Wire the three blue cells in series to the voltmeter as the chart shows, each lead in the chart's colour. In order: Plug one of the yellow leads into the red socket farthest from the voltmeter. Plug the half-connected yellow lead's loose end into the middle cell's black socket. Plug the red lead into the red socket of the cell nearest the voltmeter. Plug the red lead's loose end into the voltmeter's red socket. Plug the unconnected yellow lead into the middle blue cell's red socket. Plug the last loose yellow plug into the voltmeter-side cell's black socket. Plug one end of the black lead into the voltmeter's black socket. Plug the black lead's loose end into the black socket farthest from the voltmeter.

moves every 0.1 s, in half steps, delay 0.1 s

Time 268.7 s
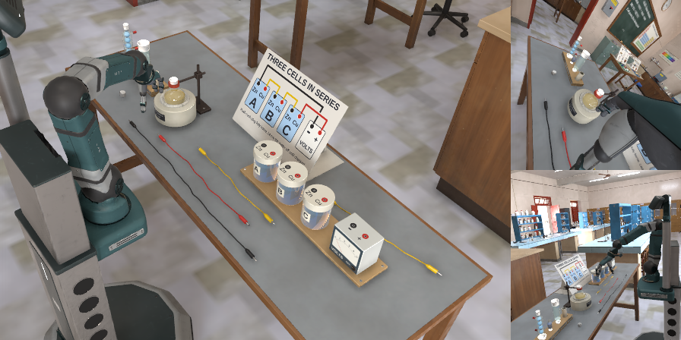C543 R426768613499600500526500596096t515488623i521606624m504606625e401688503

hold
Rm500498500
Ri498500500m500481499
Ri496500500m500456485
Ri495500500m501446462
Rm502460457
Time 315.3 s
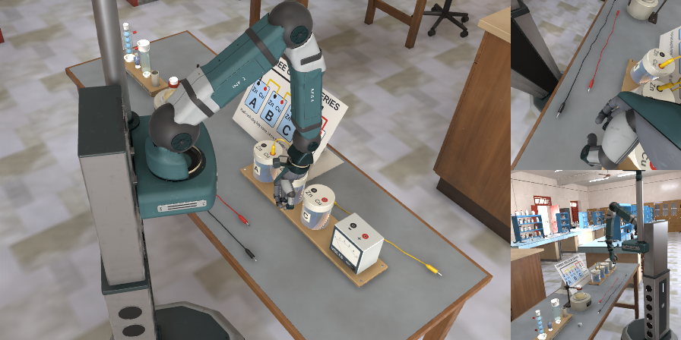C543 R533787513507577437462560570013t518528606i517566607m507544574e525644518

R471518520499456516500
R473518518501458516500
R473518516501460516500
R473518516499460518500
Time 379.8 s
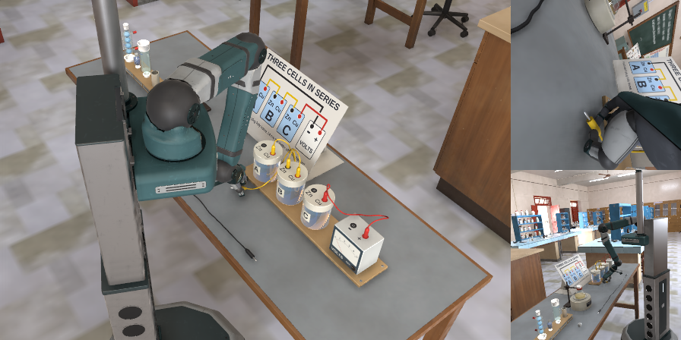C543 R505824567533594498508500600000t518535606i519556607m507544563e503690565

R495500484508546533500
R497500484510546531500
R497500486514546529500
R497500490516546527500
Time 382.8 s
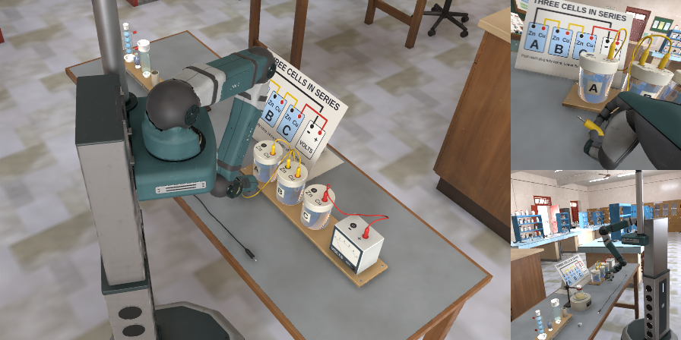C543 R502821563480587546592500539001t518534606i519555608m507545562e510697559

R500520500t500499500i500501500
R500510500t501497500i500503500
R500504500t501496500
Rt500497500
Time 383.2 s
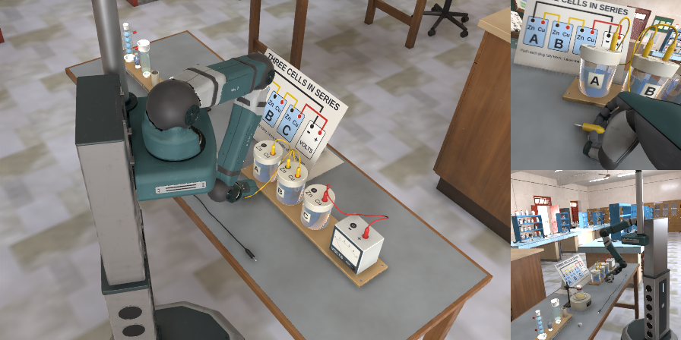C543 R502824563480587546592500539004t518532606i519558608m507545562e509701559

hold
Rt499505500i500495500m500499512
hold
Rt499503500i500498500
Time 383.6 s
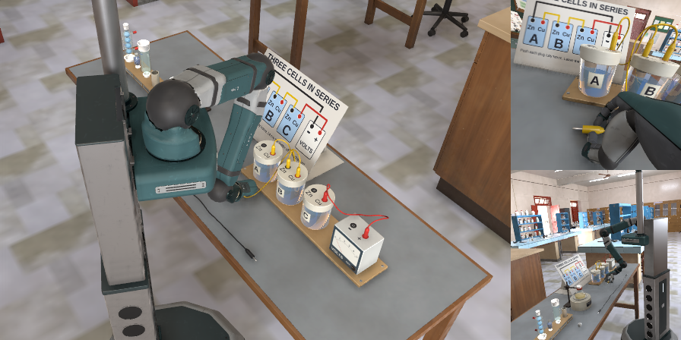C543 R502824563480587546592500539003t518532607i518557608m507543569e509701559

Rt500504497i501497497m499500502
Rt501511494i502490494m500500497
Rt501512494i502488494
R500498500t500507497i501493497m500500497
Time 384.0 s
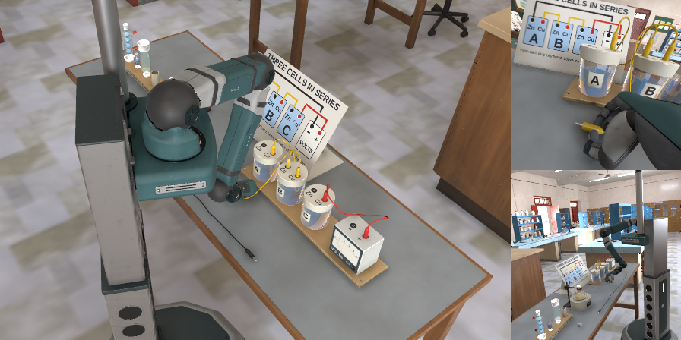C543 R502825563480587546592500539000t518534606i519555607m506544572e509702559

Rt500506497i500494497m500500497
Rm500500497
Rm500500497
Rm500500497
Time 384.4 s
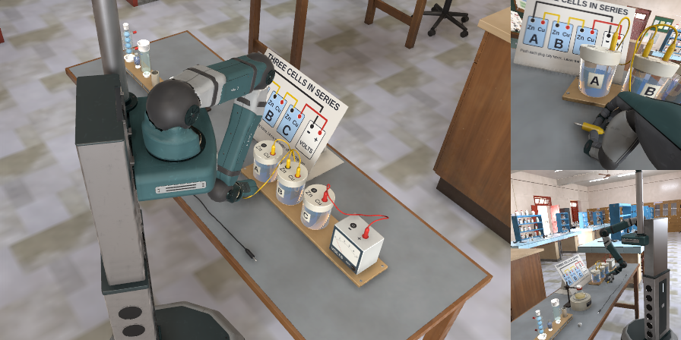C543 R502824563480587546592500539000t518534606i519555608m507544568e509701559

R500494500
R500488500i501494497m500500497
R500480500
R500472500
